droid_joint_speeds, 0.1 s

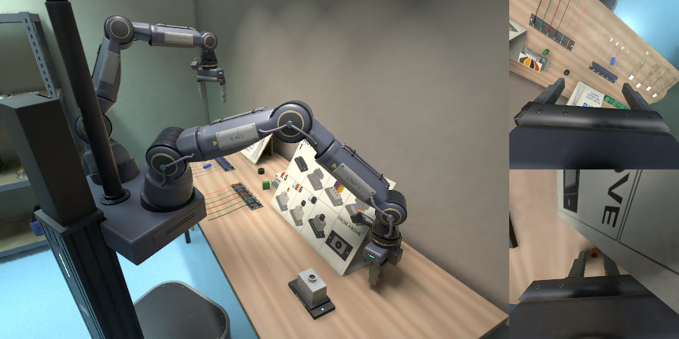R joints 60 56 -21 56 13 52 27, 260 -733 27, 0 0 -100, 97 -23 0, 31. L joints -26 36 -1 71 -18 82 29, 510 62 368, 0 0 -100, 0 100 0, 110. Torso joints 559. Base. Camera -399 -830 669, 71 54 -46, 59 -81 -4

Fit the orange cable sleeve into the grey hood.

[0.01, 0.02, 0.00, -0.01, 0.00, -0.01, 0.00, 1.00, 0.00, 0.00, 0.00, 0.00, 0.00, 0.00, 0.00, 0.00, 0.000, 0.000, 0.000, 0.00]
